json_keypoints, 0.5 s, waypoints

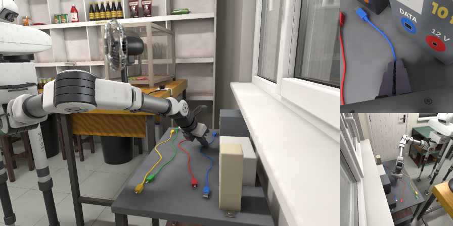R 818 323 759, 37 55 -75, 84 -55 1, 2. Base. Camera 927 -535 1095, -28 93 -23, 96 28 -3
{"arm": {"points": [774.2, 257.3, 849.4, 809.1, 329.1, 759.1, 827.4, 317.0, 759.3]}, "base": [0.0, 0.0, 0.000]}

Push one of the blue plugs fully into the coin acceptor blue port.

{"arm": {"points": [750.2, 248.5, 849.5, 785.9, 319.8, 759.2, 802.6, 308.8, 759.4]}}
